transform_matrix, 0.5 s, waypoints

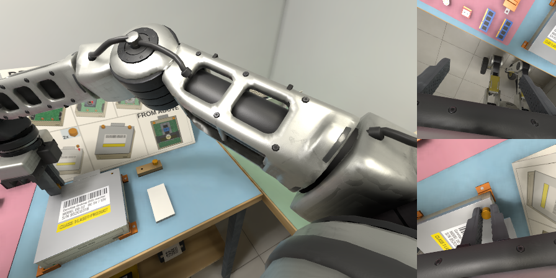R 528 51 56, 0 0 -100, 93 -38 0, 14. L 371 253 256, 0 0 -100, 0 -100 0, 110. Head -40 38. Camera 106 -55 394, 60 -51 -62, -64 -77 0
right matrix: 0.379 0.925 0.003 0.528 0.925 -0.379 0.001 0.051 0.002 0.002 -1.000 0.056; gripper: 0.014
left matrix: 1.000 0.001 0.001 0.371 0.001 -1.000 0.000 0.253 0.001 0.000 -1.000 0.256; gripper: 0.110
head: -0.696 0.664

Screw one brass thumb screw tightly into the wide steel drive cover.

right matrix: 0.342 0.940 0.002 0.528 0.940 -0.342 0.000 0.051 0.001 0.002 -1.000 0.056; gripper: 0.024
left matrix: 1.000 0.003 0.001 0.371 0.003 -1.000 0.000 0.253 0.001 0.000 -1.000 0.256
head: -0.694 0.664
